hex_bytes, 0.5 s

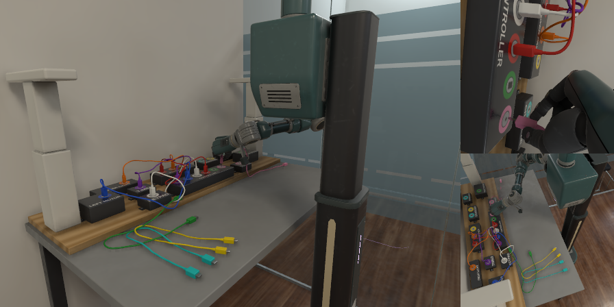R -41 296 1165, -3 61 79, -100 -2 -2, 2, tips 17 35 125, 16 58 126, 7 45 66, -10 42 58, -21 41 53. Base. Camera 402, 0 23 97, 100 1 0

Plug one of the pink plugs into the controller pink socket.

809824861800800800FFF7EC7FF802800800800800800800800800800800800800800800800
